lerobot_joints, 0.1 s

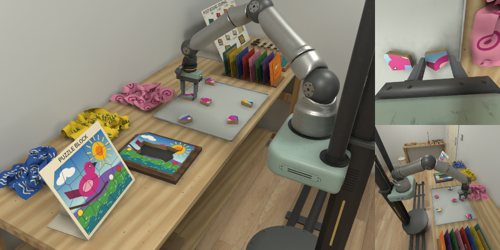R joints 34 59 29 79 -33 50 -86, 632 -170 830, 0 0 -100, 100 2 0, 53. Torso joints 542. Base. Camera -132 1209 1651, 41 -74 -53, -87 -49 1
{"j1.pos": 33.7, "j2.pos": 59.0, "j3.pos": 29.2, "j4.pos": 79.5, "j5.pos": -33.2, "j6.pos": 50.2, "j7.pos": -86.1, "grip.pos": 48, "t1.pos": 542.0, "forward.pos": 0.0, "left.pos": 0.0, "turn_left.pos": 0.0}

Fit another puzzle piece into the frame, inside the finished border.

{"j1.pos": 33.6, "j2.pos": 58.9, "j3.pos": 29.1, "j4.pos": 79.7, "j5.pos": -33.3, "j6.pos": 50.1, "j7.pos": -86.0, "grip.pos": 42, "t1.pos": 542.0, "forward.pos": 0.0, "left.pos": 0.0, "turn_left.pos": 0.0}
